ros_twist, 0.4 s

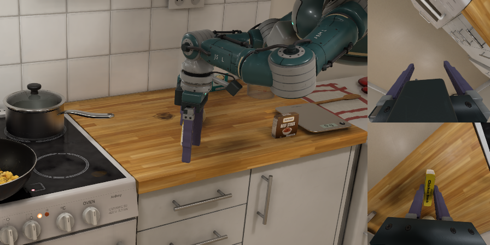R 401 -99 992, 3 1 -100, 100 5 3, 23. L 303 305 1104, 0 0 -100, 0 -100 0, 80. Camera 58 1475 1657, 20 -90 -38, -97 -25 6

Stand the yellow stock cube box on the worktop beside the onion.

right_twist: {linear: {x: -0.028, y: -0.170, z: -0.011}, angular: {x: 0.02, y: 0.02, z: -0.89}}
right_gripper: {position: 0.013}
left_twist: {linear: {x: 0.000, y: 0.000, z: 0.000}, angular: {x: 0.00, y: 0.00, z: 0.00}}
left_gripper: {position: 0.080}
